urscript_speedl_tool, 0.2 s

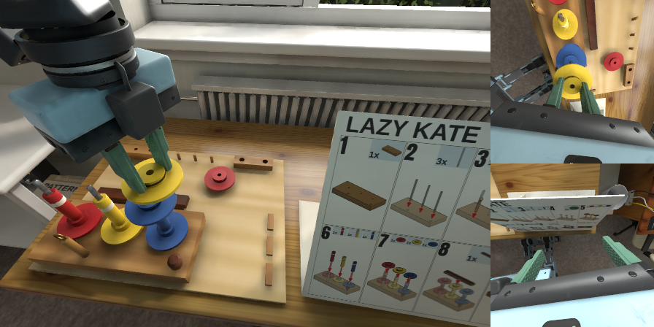R 410 66 98, 0 100 0, 100 0 5, 110. L -117 190 169, 1 100 0, 53 0 85, 31. Base. Head -3 46. Camera 408, 0 72 69, 100 0 0

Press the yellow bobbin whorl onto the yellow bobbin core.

speedl(in_tool([0.000, 0.000, 0.000, 0.00, 0.00, 0.00]), a=5) # right
rq_move(0) # right
speedl(in_tool([0.206, -0.088, -0.079, -0.01, -0.02, -0.16]), a=5) # left
rq_move(206) # left
set_base([0.000, 0.000, 0.00])
set_head([0.00, 0.00])
